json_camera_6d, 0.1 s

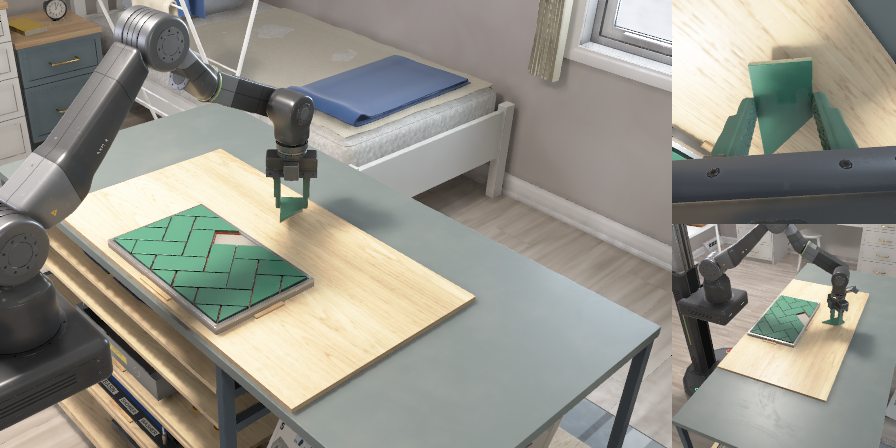R -99 -49 1820, -3 85 52, 100 1 4, 49. Base. Camera 970, 3 -85 -52
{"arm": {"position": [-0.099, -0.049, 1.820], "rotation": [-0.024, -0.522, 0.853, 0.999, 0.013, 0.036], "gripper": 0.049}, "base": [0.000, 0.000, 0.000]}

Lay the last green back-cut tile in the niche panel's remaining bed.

{"arm": {"position": [-0.113, -0.051, 1.804], "rotation": [-0.206, -0.515, 0.832, 0.978, -0.082, 0.191], "gripper": 0.044}, "base": [0.000, 0.000, 0.000]}
